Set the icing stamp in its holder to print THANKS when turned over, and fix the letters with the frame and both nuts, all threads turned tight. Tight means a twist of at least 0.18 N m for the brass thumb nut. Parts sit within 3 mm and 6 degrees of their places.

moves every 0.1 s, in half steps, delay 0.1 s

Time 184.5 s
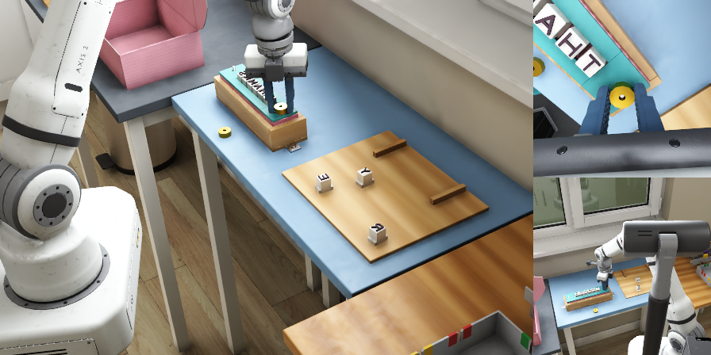C536 R490700584500600500598500478025e442584529

R500500500500550498500
hold
hold
R500500500500500500510
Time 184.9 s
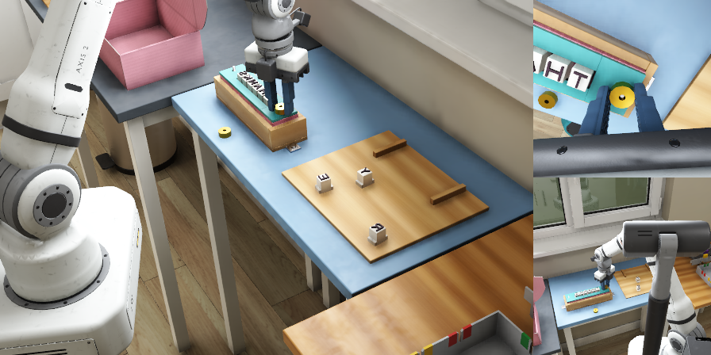C536 R490700584500600500585500447025e442584529

R500500500500500500506
hold
hold
hold
R500500500500468500500
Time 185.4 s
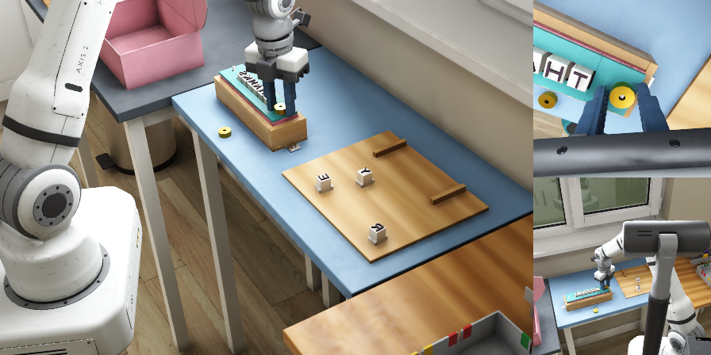C536 R490700584500600500585500447031e442584529

R500500500500420500500
R500500500498386500500
R500498500498374500500
R500498500500372500500
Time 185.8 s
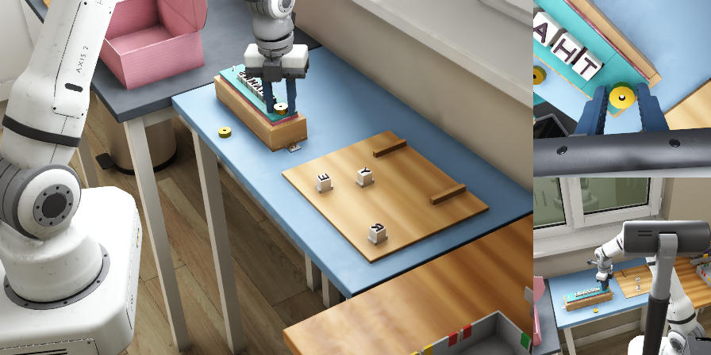C536 R490700584500600500599500490031e442584530

R500500500500372500500
R500500498500372500500
R500500500498372500500
R500498500498374500500
